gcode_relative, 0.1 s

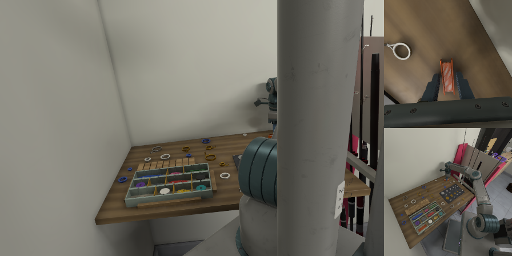R 446 -555 17, -1 0 -100, 37 -93 0, 31. Base. Camera -170 331 485, 77 -53 -35, -60 -79 -12

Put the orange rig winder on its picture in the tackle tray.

G91 G1 X0.0 Y0.0 Z0.0 A0.0 B0.0 C0.0 S28.0
